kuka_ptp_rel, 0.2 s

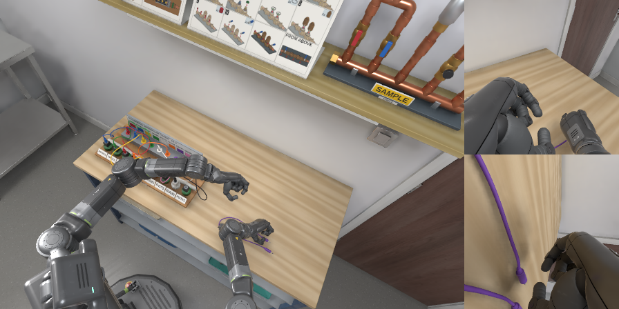R joints 103 19 -114 81 38 -77 46, 670 -183 893, 24 -71 -66, 96 27 5, 8, tips 17 31 106, 18 64 108, 7 43 74, -10 40 66, -22 39 59. L joints 92 24 -60 81 72 -63 66, 627 -17 1082, -3 -68 -73, -100 4 0, 8, tips 18 -31 106, 18 -63 108, 6 -44 74, -10 -40 66, -21 -39 60. Torso joints 222. Base. Camera 236 -264 2035, 43 36 -83, 75 -66 10

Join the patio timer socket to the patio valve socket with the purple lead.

R: PTP_REL {A1 -0.39, A2 -0.11, A3 -0.09, A4 -0.25, A5 -0.30, A6 0.16, A7 0.21}
R: GRIP(7.9)
L: GRIP(7.2)
